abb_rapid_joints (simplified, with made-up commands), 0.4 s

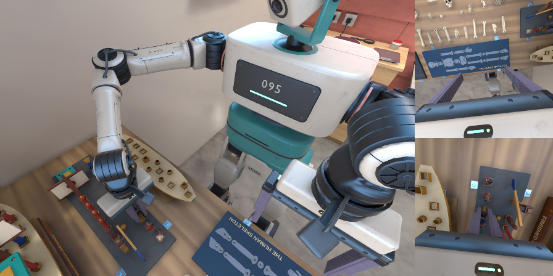R joints 89 34 -105 91 -91 75 -33, 491 -170 39, 0 0 -100, 100 0 0, 17. L joints 106 48 -82 117 -71 103 -108, 371 190 266, 0 0 -100, 0 -100 0, 128. Torso joints 330. Base. Camera 560 134 644, -55 -42 -72, -63 78 3
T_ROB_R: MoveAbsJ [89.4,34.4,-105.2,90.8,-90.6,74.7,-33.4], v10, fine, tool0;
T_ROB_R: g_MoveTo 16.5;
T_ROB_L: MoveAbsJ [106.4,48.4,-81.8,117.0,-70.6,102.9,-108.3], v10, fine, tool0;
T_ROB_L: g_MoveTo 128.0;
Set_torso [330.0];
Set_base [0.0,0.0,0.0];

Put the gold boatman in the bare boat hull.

T_ROB_R: MoveAbsJ [95.7,40.1,-104.5,100.2,-87.4,78.7,-30.6], v150, fine, tool0;
T_ROB_R: g_MoveTo 0.5;
T_ROB_L: MoveAbsJ [106.4,48.4,-81.8,117.0,-70.6,102.9,-108.2], v10, fine, tool0;
Set_base [0.0,-0.1,0.0];
